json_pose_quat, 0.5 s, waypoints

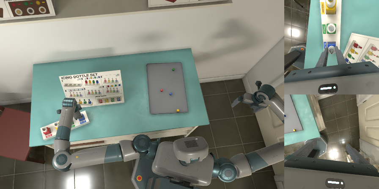R 480 -319 319, 0 0 -100, 0 -100 0, 128. L 196 729 107, 0 1 -100, 69 72 0, 31. Base. Camera -121 212 1659, 36 8 -93, 27 -96 2
{"right": {"position": [0.480, -0.319, 0.319], "rotation": [0.000, 1.000, 0.000, -0.001], "gripper": 0.128}, "left": {"position": [0.196, 0.729, 0.107], "rotation": [0.002, -0.372, -0.928, -0.002], "gripper": 0.031}, "base": [0.000, 0.000, 0.000]}

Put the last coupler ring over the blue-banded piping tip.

{"right": {"position": [0.480, -0.319, 0.320]}, "left": {"position": [0.197, 0.728, 0.105], "rotation": [0.001, -0.813, -0.582, 0.000], "gripper": 0.025}}
